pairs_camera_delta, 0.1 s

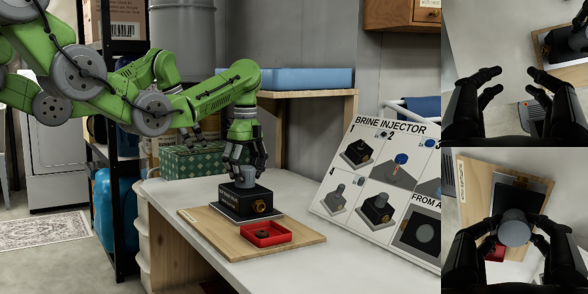R 65 71 1121, 1 98 20, 77 -13 63, 36, tips 19 -27 146, 18 26 146, -18 26 146, -18 -27 146. L -74 -11 1254, 38 88 30, 21 23 -95, 42, tips 19 29 146, 18 -29 146, -18 -29 146, -18 29 146. Base. Camera 403, -1 -98 -19

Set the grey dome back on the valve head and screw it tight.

R: position x=-1 y=+4 z=+0 rotation rx=-0.1 ry=+0.0 rz=+0.1 grip=+2 thumb thumb_x=-1 thumb_y=-1 thumb_z=+0 index index_x=+0 index_y=+2 index_z=+0 middle middle_x=+0 middle_y=+2 middle_z=+0 ring ring_x=+0 ring_y=-1 ring_z=+0 | L: position x=+1 y=+0 z=+0 grip=-1 thumb thumb_x=+0 thumb_y=+0 thumb_z=+0 index index_x=+0 index_y=+0 index_z=+0 middle middle_x=+0 middle_y=+0 middle_z=+0 ring ring_x=+0 ring_y=+0 ring_z=+0 | base forward=+0 left=+0 turn_left=+0.0
